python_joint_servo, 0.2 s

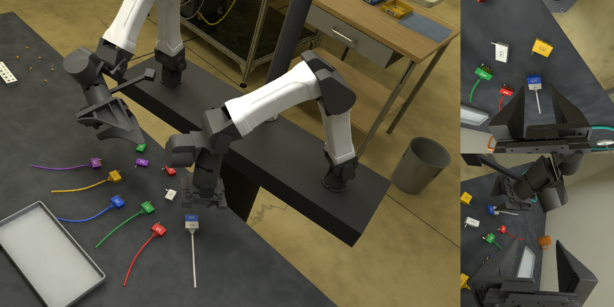R joints 5 11 129 -21 32 92, 428 -97 1007, 38 89 -26, 52 3 85, 75. L joints 36 29 95 52 104 78, 377 67 855, 21 16 -97, -67 74 -2, 50. Camera 922 369 1659, -65 -30 -70, -57 80 19
right.servo_j([0.094, 0.196, 2.255, -0.365, 0.557, 1.610])
right.gripper.move(0.075)
left.servo_j([0.635, 0.500, 1.662, 0.904, 1.824, 1.361])
left.gripper.move(0.050)

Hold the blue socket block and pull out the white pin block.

right.servo_j([0.139, 0.314, 2.180, -0.467, 0.496, 1.734])
